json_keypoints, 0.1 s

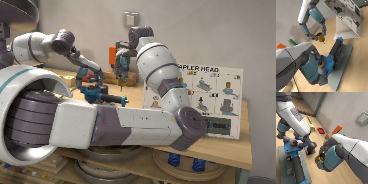R 766 -43 165, 1 5 -100, 61 79 4, 32, tips 22 30 153, 34 81 155, 9 83 155. L 665 67 109, -1 0 -100, -91 41 1, 26, tips 24 -26 133, 25 -90 134, 8 -54 93. Base. Camera -325 -712 594, 82 44 -37, 49 -87 6
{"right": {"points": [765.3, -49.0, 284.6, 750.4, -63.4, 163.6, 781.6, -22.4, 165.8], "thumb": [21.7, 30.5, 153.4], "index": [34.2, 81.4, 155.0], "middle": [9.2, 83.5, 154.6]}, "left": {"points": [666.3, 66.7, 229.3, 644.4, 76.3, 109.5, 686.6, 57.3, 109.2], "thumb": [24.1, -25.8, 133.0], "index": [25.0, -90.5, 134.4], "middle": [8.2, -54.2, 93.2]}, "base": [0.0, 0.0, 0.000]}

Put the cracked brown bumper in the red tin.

{"right": {"points": [765.3, -49.0, 284.8, 754.7, -57.6, 164.1, 777.2, -28.2, 165.7], "thumb": [23.4, 49.5, 148.6], "index": [32.5, 71.4, 152.2], "middle": [8.6, 75.1, 151.8]}, "left": {"points": [666.1, 66.7, 228.4, 645.5, 75.7, 108.5, 684.9, 57.9, 108.2], "thumb": [24.1, -29.2, 133.0], "index": [25.0, -87.8, 135.5], "middle": [8.2, -54.9, 92.6]}, "base": [0.0, 0.2, 0.000]}
